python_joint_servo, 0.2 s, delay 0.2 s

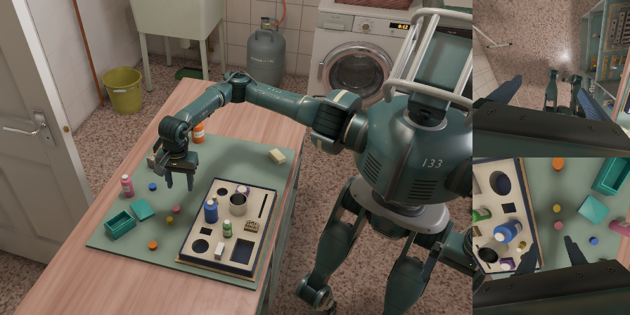R joints 123 89 -117 95 -89 96 -19, 377 -526 132, 1 0 -100, 43 -90 0, 51. L joints 126 52 -96 115 -61 101 -116, 362 206 278, 0 0 -100, 0 -100 0, 110. Torso joints 387. Base. Camera 962 113 1024, -59 -44 -68, -59 81 -1
right.servo_j([2.155, 1.547, -2.048, 1.658, -1.548, 1.667, -0.339])
right.gripper.move(0.051)
left.servo_j([2.194, 0.910, -1.679, 1.999, -1.060, 1.759, -2.024])
left.gripper.move(0.110)
torso.move(0.387)
base.move(0.000, 0.000, 0.000)

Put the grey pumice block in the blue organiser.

right.servo_j([2.119, 1.642, -1.982, 1.438, -1.626, 1.699, -0.493])
